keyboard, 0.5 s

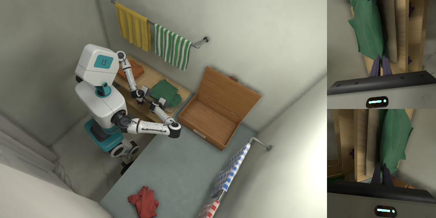R 95 1435 905, 42 71 56, 43 -70 57, 7. L -53 1435 1015, 41 72 55, -43 69 -58, 8. Base. Camera 2303, 4 86 51, 100 -5 0

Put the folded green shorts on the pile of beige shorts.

R> a8 f8 s11 k3 j2 x3 L> a9 f9 s11 k2 j2 x2
